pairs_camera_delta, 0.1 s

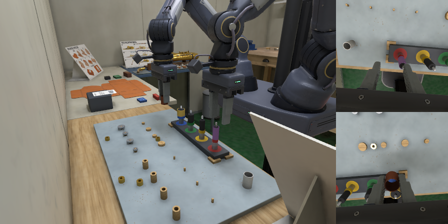R -13 -50 740, 3 93 37, -43 -32 84, 25. L 139 12 564, 4 93 37, -43 -32 84, 42. Base. Camera 1174, -3 -93 -37

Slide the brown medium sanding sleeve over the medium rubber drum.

R: position x=+49 y=+1 z=-19 rotation rx=-0.1 ry=+0.1 rz=-0.3 grip=-4 | L: position x=+21 y=+30 z=-42 rotation rx=-0.2 ry=+0.0 rz=-0.1 | base forward=+0 left=+0 turn_left=+0.0
